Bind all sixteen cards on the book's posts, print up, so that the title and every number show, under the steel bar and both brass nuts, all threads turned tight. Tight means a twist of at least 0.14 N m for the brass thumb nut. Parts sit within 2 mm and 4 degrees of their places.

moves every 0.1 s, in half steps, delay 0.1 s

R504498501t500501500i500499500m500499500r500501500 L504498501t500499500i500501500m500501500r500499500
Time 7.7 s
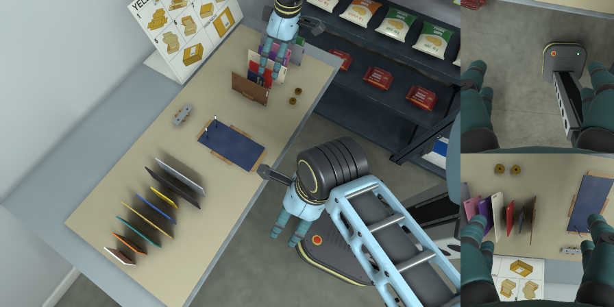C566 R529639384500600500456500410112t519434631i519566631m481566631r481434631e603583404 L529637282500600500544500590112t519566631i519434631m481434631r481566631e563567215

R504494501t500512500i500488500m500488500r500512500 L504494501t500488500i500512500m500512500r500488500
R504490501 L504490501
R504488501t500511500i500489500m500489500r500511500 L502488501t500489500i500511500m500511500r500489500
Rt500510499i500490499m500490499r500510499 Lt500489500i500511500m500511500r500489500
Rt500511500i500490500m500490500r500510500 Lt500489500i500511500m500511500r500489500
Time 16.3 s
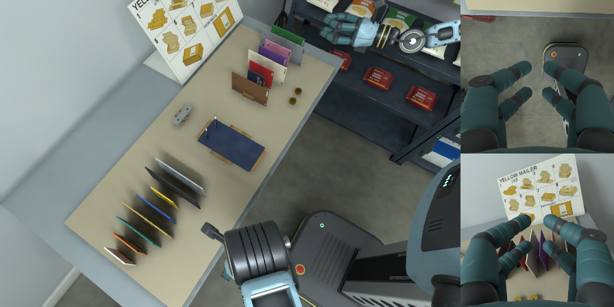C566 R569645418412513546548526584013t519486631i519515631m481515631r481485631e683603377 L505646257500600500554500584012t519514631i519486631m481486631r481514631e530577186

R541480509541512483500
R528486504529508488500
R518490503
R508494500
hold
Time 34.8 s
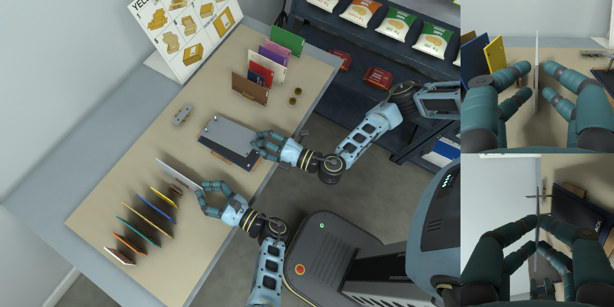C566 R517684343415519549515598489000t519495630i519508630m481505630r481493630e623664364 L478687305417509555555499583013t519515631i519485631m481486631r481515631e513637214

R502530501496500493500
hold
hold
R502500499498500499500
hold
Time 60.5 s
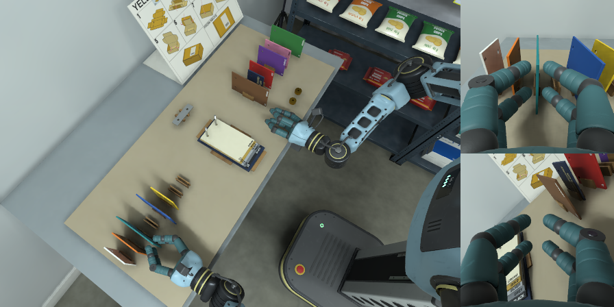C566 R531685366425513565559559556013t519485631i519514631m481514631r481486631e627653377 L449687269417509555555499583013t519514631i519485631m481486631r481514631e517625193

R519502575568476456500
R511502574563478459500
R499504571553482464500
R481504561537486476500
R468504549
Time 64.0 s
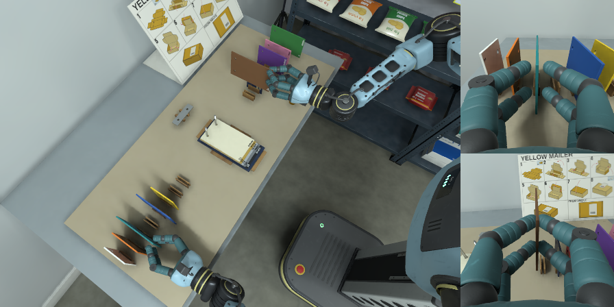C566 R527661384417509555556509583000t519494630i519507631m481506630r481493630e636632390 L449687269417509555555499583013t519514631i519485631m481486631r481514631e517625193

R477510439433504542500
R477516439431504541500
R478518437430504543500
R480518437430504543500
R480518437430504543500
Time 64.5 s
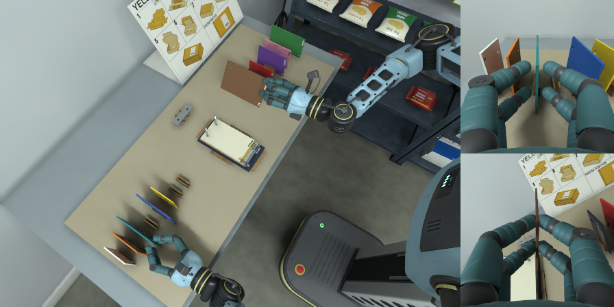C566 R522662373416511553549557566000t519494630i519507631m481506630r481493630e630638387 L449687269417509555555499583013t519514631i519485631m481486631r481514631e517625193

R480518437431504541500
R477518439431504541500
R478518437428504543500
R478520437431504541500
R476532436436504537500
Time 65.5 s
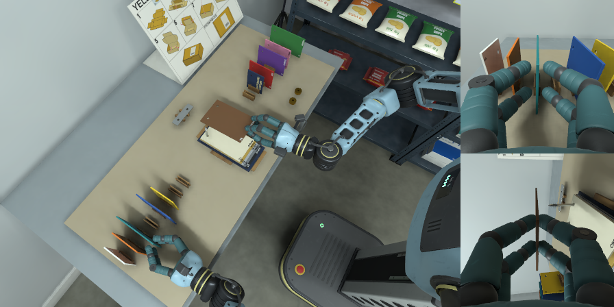C566 R512674349413510548509599495000t519494630i519507631m481506630r481493630e619658370 L448687269417509555555499583013t519514631i519485631m481486631r481514631e517625193

hold
hold
hold
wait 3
R503498503
hold
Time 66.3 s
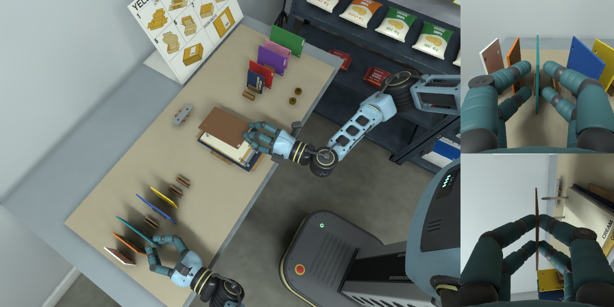C566 R511677346413511548509599495000t519494630i519507631m481506630r481493630e618659368 L448687269417509555555499583013t519514631i519485631m481486631r481514631e517625193

Rt500523485i500462469
hold
hold
R501506498498502499500
R499512498497502497500
R499520498495502494500
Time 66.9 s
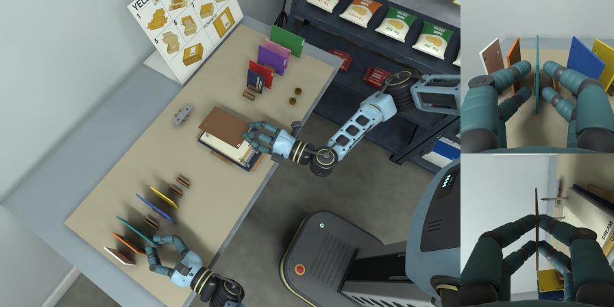C566 R511677347413511548509599494000t519494630i519506631m481506630r481493630e618659368 L448687269417509555555499583013t519514631i519485631m481486631r481514631e517625193

R501524498494502492500
R502532501493500489500
R502538501491500489500
R502542501490500486500
R502542501491500487500
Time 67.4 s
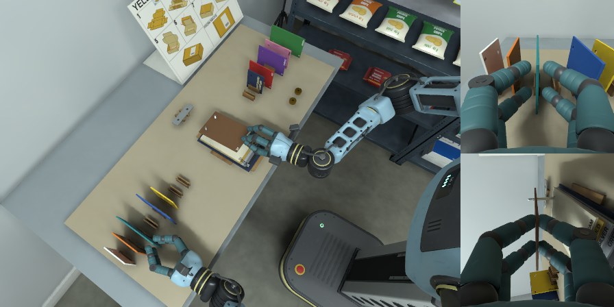C566 R510683346414518548515598490000t519494630i519506631m481506630r481493630e617660366 L448687269417509555555499583013t519514631i519485631m481486631r481514631e517625193

R502530501493500489500
hold
hold
hold
R504500501
hold
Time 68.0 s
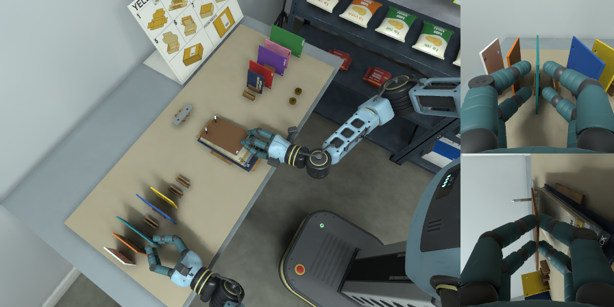C566 R510688346415525547521597486000t519494630i519506631m481506630r481493630e617660366 L448687269417509555555499583013t519514631i519485631m481486631r481514631e517625193

Rt500518490i500469479m500471480r500529480
Rt500506497i500488495m500489495r500511495
Rt500499500i500501500m500501500r500499500
Rt500497500i500503500m500503500r500497500
Rt500496500i500505500m500505500r500495500
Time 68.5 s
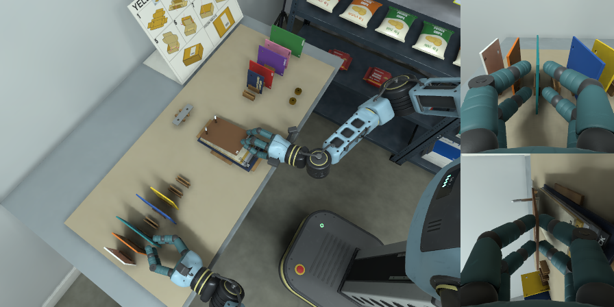C566 R510689347415525547521597486000t519492630i519508632m481508631r481492631e617660366 L448687269417509555555499583013t519514631i519485631m481486631r481514631e517625193

Rt500494500i500507499m500506499r500494500
Rt500494500
Rt500497501i500503500m500503500
hold
R500500500501508498500
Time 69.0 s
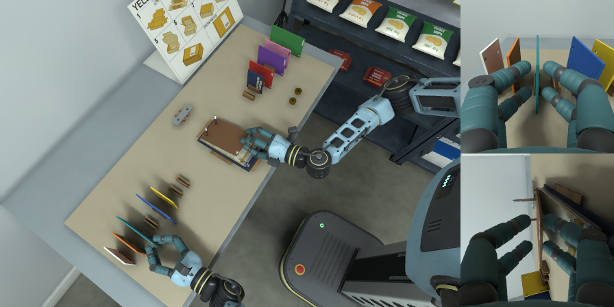C566 R510688346416525547521597486014t519485631i519515631m481515631r481486631e617660366 L448687269417509555555499583013t519514631i519485631m481486631r481514631e517625193

R498502501501514496500
R503504497501522496500
R511502491501524496500
R521502486501524498500
R527500481501524498500
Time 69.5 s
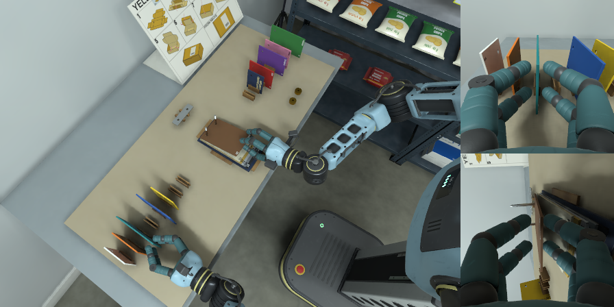C566 R511689346422526556521597485013t519486631i519515631m481515631r481485631e614662362 L448687269417509555555499583013t519514631i519485631m481486631r481514631e517625193

R529498480500524500500
R531496480502524499500
R541490496509518492500
R554482516517508484500
R568474550529498475500
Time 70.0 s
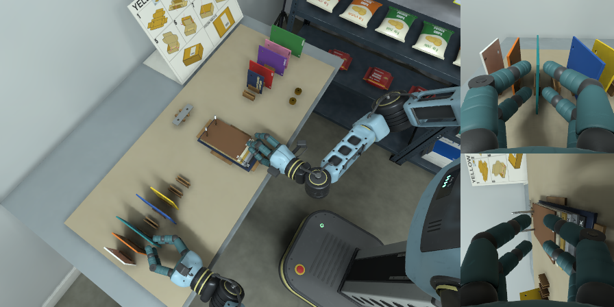C566 R517688343431526568521596484013t519486631i519515631m481515631r481485631e612665356 L448687269417509555555499583013t519514631i519485631m481486631r481514631e517625193

R578472578539490468500
R580480606547484464500
R579490623551482463500
R576498634551482463500e588430596
R575500638552482466500e591422586
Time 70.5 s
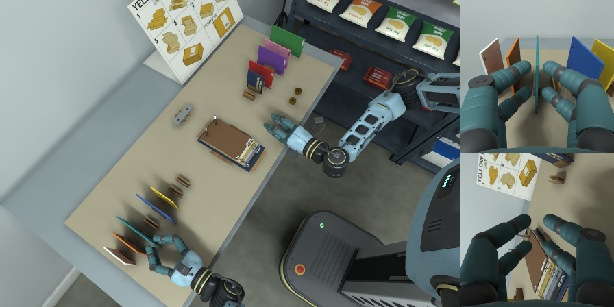C566 R531685360431522569541590512013t519486631i519515631m481515631r481485631e624659370 L449687269417509555556499583013t519514631i519485631m481486631r481514631e517625193

R575502638552484466500
R577502639552482468500
R577500639550482465500
R577502639550482465500
R577502639550482465500
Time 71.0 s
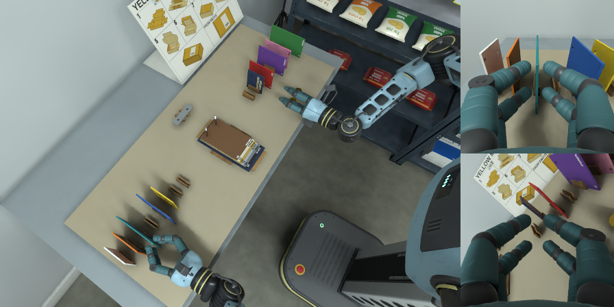C566 R544685387426515566556569547013t519486631i519515631m481515631r481485631e642644384 L449687269417509555556499583013t519514631i519485631m481486631r481514631e517625193

R575502638552482466500
R577502639550482465500
R577500639550482465500
R577502637550482465500
R573502636550482467500
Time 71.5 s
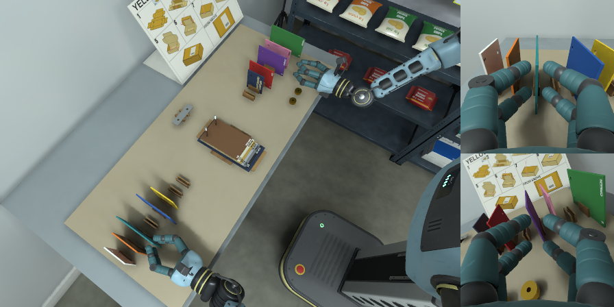C566 R558686414421510561560534572013t519486631i519515631m481515631r481485631e658631388 L449687270417509555556499583013t519514631i519485631m481486631r481514631e517625193

R559502627545484470500
R539504617539486474500
R507504592527492481500
R482504566
R476502537
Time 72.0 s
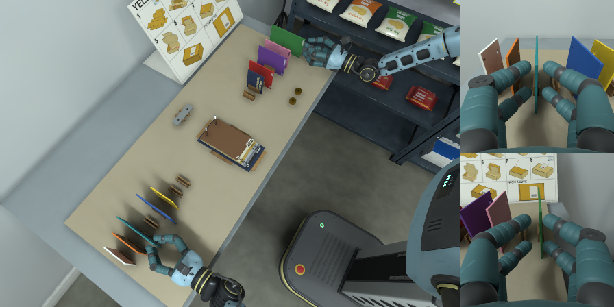C566 R566687438417508555555501583013t519486631i519515631m481515631r481485631e661627388 L449687270417509555555499583013t519514631i519485631m481486631r481514631e517625193

hold
R494498505
R500498500500500500500
hold
hold
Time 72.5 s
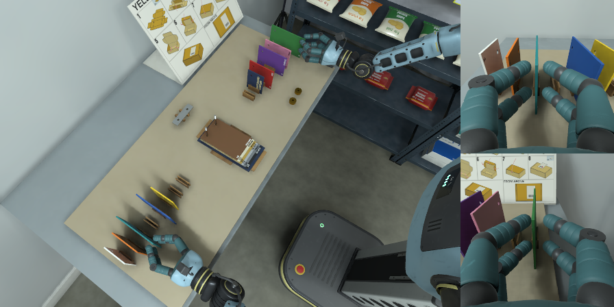C566 R564687441417509555556500583013t519486631i519515631m481515631r481485631e659628388 L449687270417509555555499583013t519514631i519485631m481486631r481514631e517625193

hold
hold
R501498498
R499498496
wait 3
R501498498
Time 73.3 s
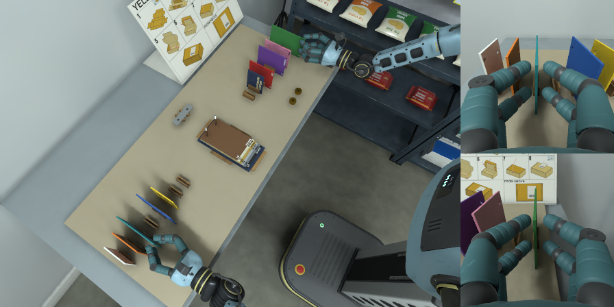C566 R563687440417509555555500583013t519486631i519515631m481515631r481485631e659628388 L449687270417509555555499583013t519514631i519485631m481486631r481514631e517625193

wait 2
Rt500505500i500494500m500495500r500505500
R501498498
Rt500506500
Rt500506500i500494500m500495500r500505500
Rt500506500i500494500m500495500r500505500
Rt500501500i500499500m500495500r500505500
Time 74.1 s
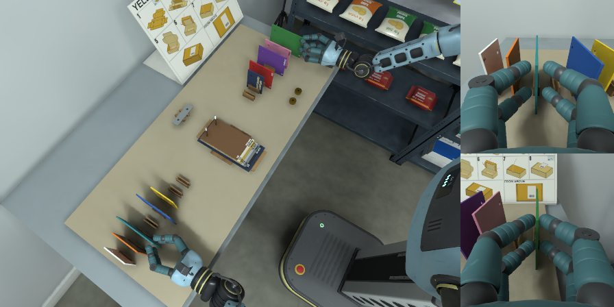C566 R563687440417509555555500583002t519492631i519509632m481510631r481490631e659628388 L449687270417509555555499583013t519514631i519485631m481486631r481514631e517625193

Rt500506497i500491496m500493497r500507497
Rt500516491i500475486m500478488r500522488
Rt500525484i500464473m500466475r500534475
Rt500527482i500461469m500463471r500537471
R501498498
Rm500465472r500535472
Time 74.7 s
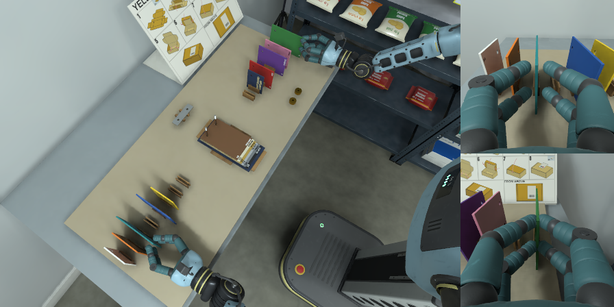C566 R563687440417509555555500583000t519494630i519507631m481506631r481494630e659628388 L449687270417509555555499583013t519514631i519485631m481486631r481514631e517625193

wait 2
R501496498
R501490498
R501474498
R502450499
R502420499
R501392498
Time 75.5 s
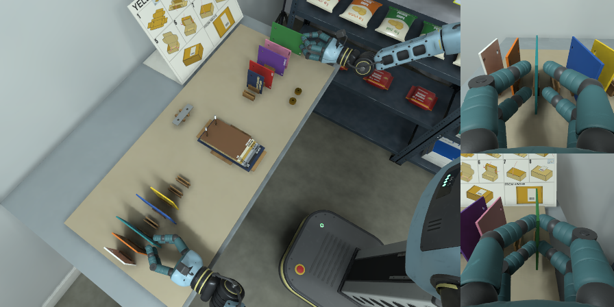C566 R563683440417509555556500583000t519494630i519507631m481506630r481494630e660627388 L449687270417509555555499583013t519514631i519485631m481486631r481514631e517625193

R497378491497500503500
R488374478491500508500
R474398450479500514500
R454436419466500521500
R439476393456502528500
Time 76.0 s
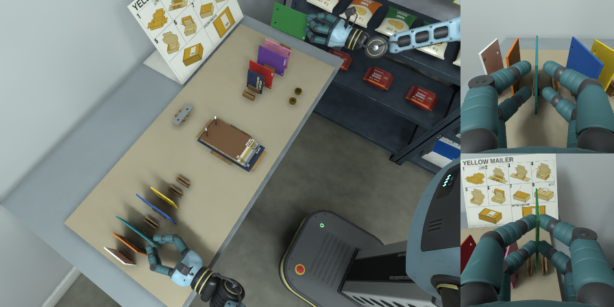C566 R561661437417509555556508582000t519495630i519507631m481506630r481494630e669617386 L449687270417509555555499583013t519514631i519485631m481486631r481514631e517625193

R431500378448502532500
R428512373446502534500e451528516
R428514373446502534500
R430514374446502534500t500525484
R431514372446502534500
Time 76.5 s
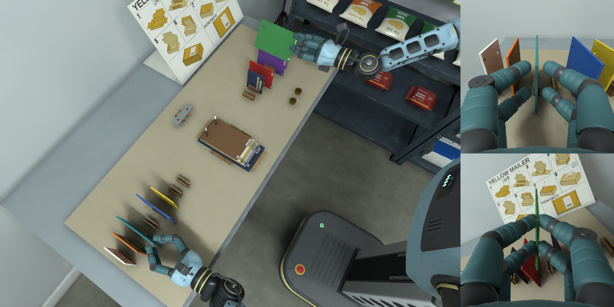C566 R547661414416510553552547572000t519495630i519507631m481506630r481494630e663621388 L449687270417509555555499583013t519514631i519485631m481486631r481514631e517625193

R431514372444502533500
R429514371444504533500
R428514373444504533500e409564495
R429514371444504533500e402566487
R431514372444502533500
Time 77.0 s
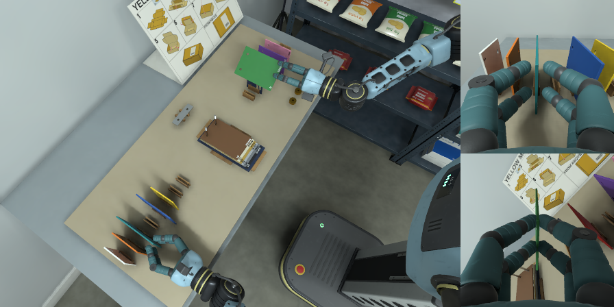C566 R533664389415511551539580546000t519494630i519507631m481506630r481494630e648631389 L449687270417509555555499583013t519514631i519485631m481486631r481514631e517625193

R431514372444502533500
R431514372444502533500
R431512372446504534500
R433520379449504530500
R438532389456502526500
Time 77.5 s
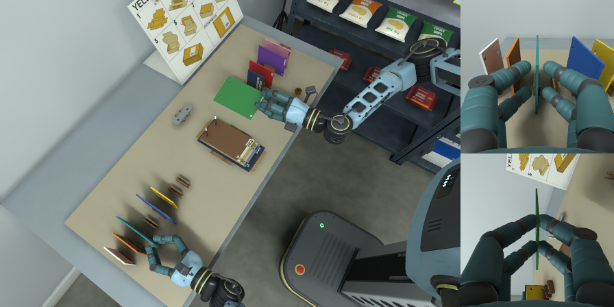C566 R517668362414511549517598508000t519494630i519507631m481506630r481494630e626648380 L449687269417509555555499583013t519514631i519485631m481486631r481514631e517625193

R449544407469500520500e430552435
R462554428482500511500
R475550453
R487532473
hold
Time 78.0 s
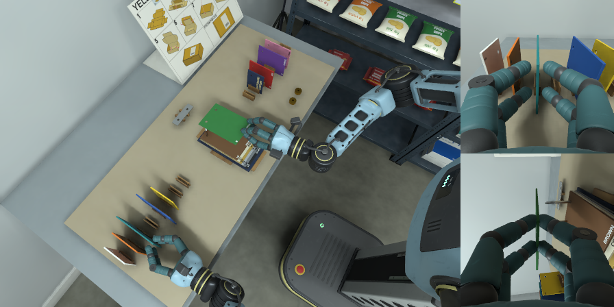C566 R509676348413511548509599494000t519494630i519507631m481506630r481494630e616656370 L448687269417509555555499583013t519514631i519485631m481486631r481514631e517625193

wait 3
Rm500464471
hold
hold
R505500504
R505500506
hold
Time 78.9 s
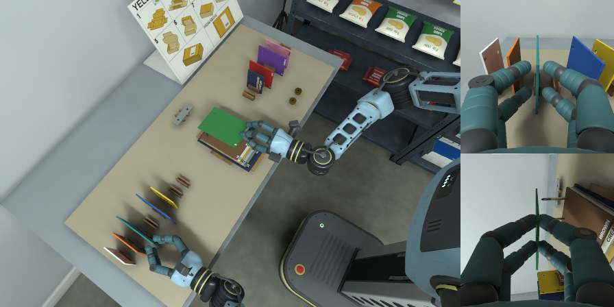C566 R509677347413511548509599494000t519494630i519507631m481506630r481494630e615657369 L448687269417509555555499583013t519514631i519485631m481486631r481514631e517625193

hold
hold
hold
R502504499498500499500
R501512498497500497500
R501518498495500494500
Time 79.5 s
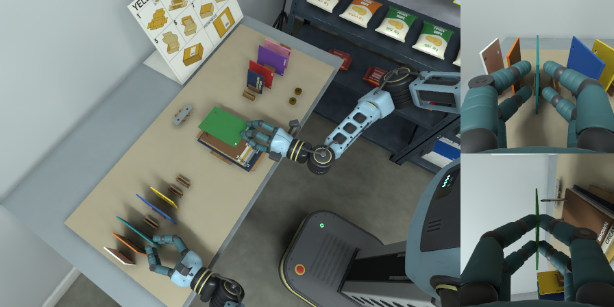C566 R509678348413511548510599494000t519494630i519507631m481506630r481494630e616657369 L448687269417509555555499583013t519514631i519485631m481486631r481514631e517625193

R501522498495500494500
R502530499494500492500
R502536501493500489500
R502542501491500487500
R502540501491500487500
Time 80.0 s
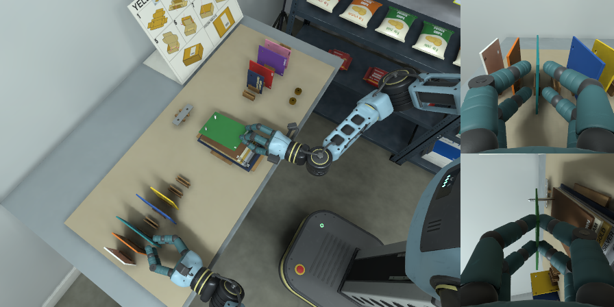C566 R509683347414518547515598490000t519494630i519507631m481506630r481494630e615658368 L448687269417509555555499583013t519514631i519485631m481486631r481514631e517625193

R502530501493500489500
hold
Rt500524485i500461469
hold
hold
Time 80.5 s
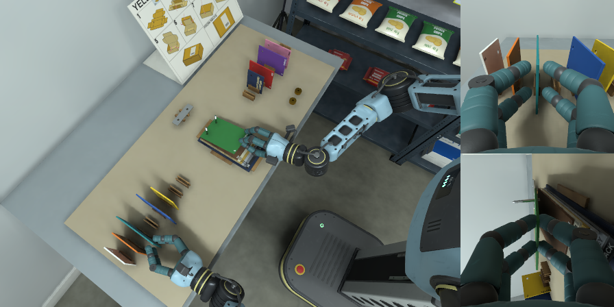C566 R509688348415524547520597487000t519494630i519507631m481506630r481494630e615658367 L448687269417509555555499583013t519514631i519485631m481486631r481514631e517625193

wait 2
Rt500513493i500478487m500479487r500520488 L502498501t500495500i500505500m500505500r500495500
R502498501500502500500t500499500i500500501m500501500r500500499 L499500502
R499498502501508498500t500498500i500502500m500502500r500498500 Lt500495500
R499500502501514496500t500496500i500504500m500504500r500496500 Lt500495500i500505500m500505500r500495500
R503500497501520496500t500494500i500507499m500506500r500494500 Lt500495500i500505500m500505500r500495500
R511500493501522496500t500493500i500507499m500507500r500493500 Lt500497500i500505500m500505500r500495500
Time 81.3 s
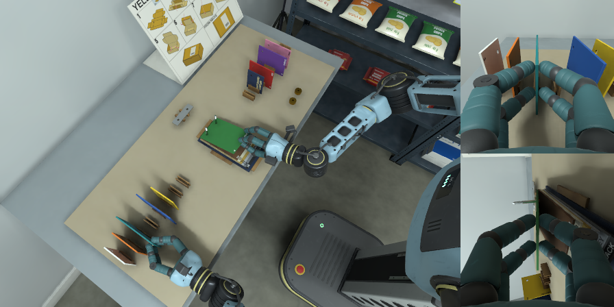C566 R508688348417525550521597486004t519491631i519510632m481510631r481490631e613659365 L448687270417509555555499583001t519508631i519491631m481491631r481509631e517625193

R519500487501524498500t500496500i500504499m500505500r500496500 L504492501t500495497i500508496m500508496r500493496
R526498483501524498500i500501500m500502500 L504482501t500485491i500523486m500523486r500478486
R529498480500524500500 L504458501t500476484i500535474m500534474r500466474
R531496480501524498500 L502434501t500474483i500537471m500536471r500463471
R540492491506518494500m500499500 L502402501t500475484i500536472m500535472r500464472
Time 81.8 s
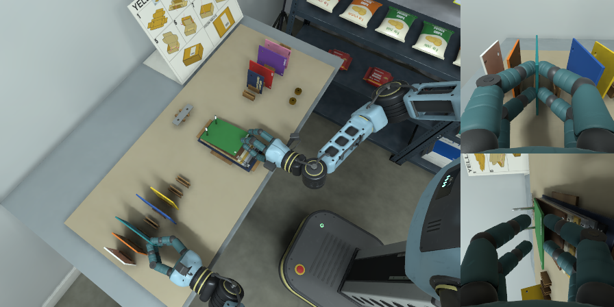C566 R512688346425526561520597484013t519485631i519515631m481516631r481485631e611662360 L448685270417509555555499583000t519506630i519493631m481493630r481507630e517624192

R551486511517512486500 L505380504
R564480543530500476500 L517374520510500495500t500476484
R573478575542492465500 L534384540521500486500
R575484605555484458500e563448595 L556424570537498474500
R571492624562480454500 L574464594551498463500
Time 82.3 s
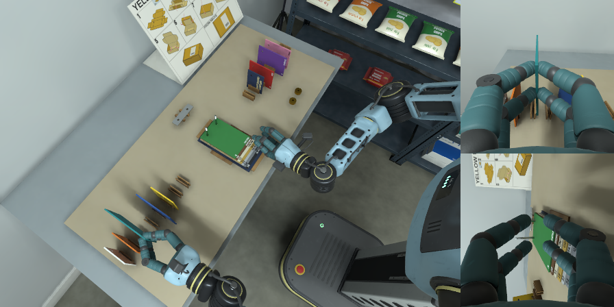C566 R521686349432525569529595495013t519485631i519515631m481515631r481485631e614661363 L450665271417510555555494583000t519506630i519493630m481494630r481506630e522617183

R567498636569476454500 L585496610559496457500
R566502640569476452500 L592512616565496453500
R566502640569476454500 L594516617565496453500
R568502638569476454500 L596518617565496451500e461540593
R567502638569474454500 L596518617565496451500e467546601
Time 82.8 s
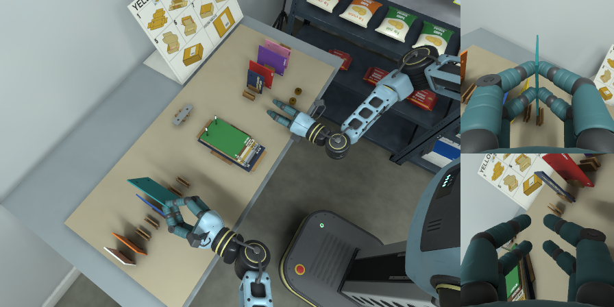C566 R534685374428516567554575540013t519486631i519515631m481515631r481485631e630648381 L465662292419511557545450574000t519506630i519493631m481494630r481506630e516620192

R567502638570474455500 L596518617565496451500e474552605
R567504638569476454500 L596518617565496451500e484558608
R565504637569476454500 L596518617565496451500
R550504628561478458500 L596518615565496451500
R532502614550482465500 L594520615565496453500
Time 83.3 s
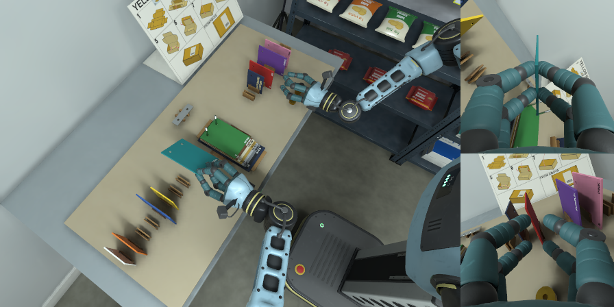C566 R546686401420509560560529575013t519486631i519515631m481515631r481485631e647634389 L483666315421512560520412544000t519506630i519493631m481494630r481506630e511630213

R502504589534488477500 L587530606557498459500
R479504563519494487500 L577542597546498466500
R474502536 L561552575530500478500
L546556556516500488500
L528542532
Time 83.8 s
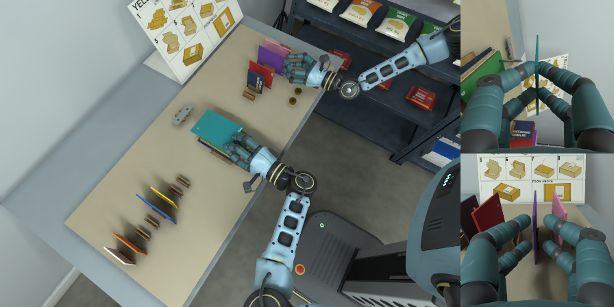C566 R547687419417508555555501583013t519486631i519515631m481515631r481485631e649631390 L499672336422511562494401509000t519506630i519493631m481494630r481506630e517645233

hold
hold
hold
hold
hold
